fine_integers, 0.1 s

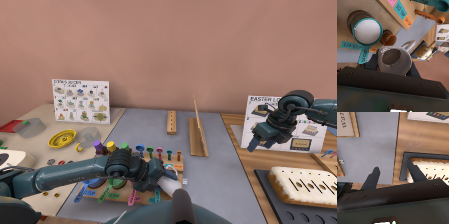R 417 -328 185, -1 0 -100, 30 -95 0, 71. L 287 25 98, 8 -68 -73, 38 -65 65, 55. Base. Head 5 38. Camera 115 8 569, 79 7 -61, 9 -100 0
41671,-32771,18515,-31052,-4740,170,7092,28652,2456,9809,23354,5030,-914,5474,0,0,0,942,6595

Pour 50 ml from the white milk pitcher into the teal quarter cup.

41665,-32778,18516,-31049,-4741,168,7092,28778,2656,10000,24555,4972,-17,4534,6,-2,0,939,6595
